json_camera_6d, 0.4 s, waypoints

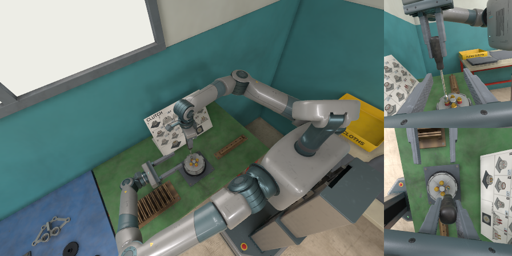R -14 80 938, 7 60 80, -37 -73 58, 29. L -83 168 928, 84 -45 30, 54 65 -54, 70. Base. Camera 1065, -8 -60 -80
{"right": {"position": [-0.014, 0.080, 0.938], "rotation": [-0.928, 0.333, -0.168, -0.366, -0.726, 0.582], "gripper": 0.029}, "left": {"position": [-0.083, 0.168, 0.928], "rotation": [-0.046, -0.613, -0.788, 0.536, 0.651, -0.537], "gripper": 0.070}, "base": [0.000, 0.000, 0.000]}

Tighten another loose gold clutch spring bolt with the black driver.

{"right": {"position": [-0.013, 0.081, 0.940], "rotation": [-0.965, -0.158, 0.208, 0.251, -0.785, 0.567], "gripper": 0.000}, "left": {"position": [-0.083, 0.168, 0.928], "rotation": [-0.046, -0.613, -0.788, 0.537, 0.651, -0.538], "gripper": 0.070}, "base": [0.000, 0.000, 0.000]}
